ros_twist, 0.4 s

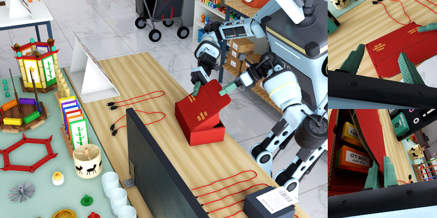R 518 -111 125, 59 72 -35, 54 -4 84, 7. L 479 54 233, 70 -34 -63, -62 -73 -30, 65. Base. Camera 1159 1131 987, -30 -77 -56, -93 36 1

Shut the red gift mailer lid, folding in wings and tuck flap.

right_twist: {linear: {x: 0.000, y: 0.000, z: 0.000}, angular: {x: 0.00, y: 0.00, z: 0.00}}
right_gripper: {position: 0.006}
left_twist: {linear: {x: -0.017, y: -0.087, z: 0.001}, angular: {x: -0.13, y: 0.37, z: 0.57}}
left_gripper: {position: 0.080}
cmd_vel: {linear: {x: 0.000, y: 0.000}, angular: {z: 0.000}}
